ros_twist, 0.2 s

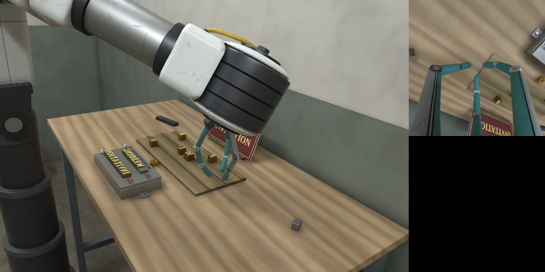R 447 -175 80, 0 1 -100, -5 100 1, 33, tips 0 -23 200, 20 12 200, -20 11 199. Base. Camera -25 -812 529, 51 76 -40, 84 -54 3

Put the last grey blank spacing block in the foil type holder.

twist: {linear: {x: 0.120, y: -0.252, z: -0.001}, angular: {x: 0.01, y: 0.00, z: -0.92}}
gripper: {position: 0.034}
thumb: {thumb_x: 0.000, thumb_y: 0.000, thumb_z: 0.000}
index: {index_x: 0.000, index_y: 0.000, index_z: 0.000}
middle: {middle_x: 0.000, middle_y: 0.000, middle_z: 0.000}
cmd_vel: {linear: {x: 0.000, y: 0.000}, angular: {z: 0.00}}
